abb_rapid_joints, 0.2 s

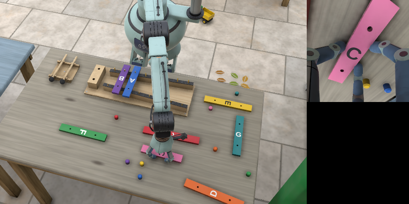R joints -18 70 39 -3 63 22, 635 223 4, 0 0 -100, 100 -4 0, 45, tips 0 -31 147, 26 16 147, -26 16 147. Torso joints 264. Base. Camera 1268 356 1235, -58 -15 -80, -26 97 0
MoveAbsJ [-18.5,70.1,38.5,-3.1,63.3,21.8], vmax, fine, tool0;
g_MoveTo 45.0;
Set_thumb [0.0,-31.4,146.9];
Set_index [25.8,15.5,146.5];
Set_middle [-25.6,15.6,146.7];
Set_torso [264.3];
Set_base [0.0,0.0,0.0];

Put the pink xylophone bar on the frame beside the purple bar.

MoveAbsJ [-18.5,70.1,38.8,-3.1,62.9,21.8], vmax, fine, tool0;
g_MoveTo 40.5;
Set_thumb [0.0,-28.2,145.4];
Set_index [23.1,13.0,145.9];
Set_middle [-22.9,13.1,146.0];
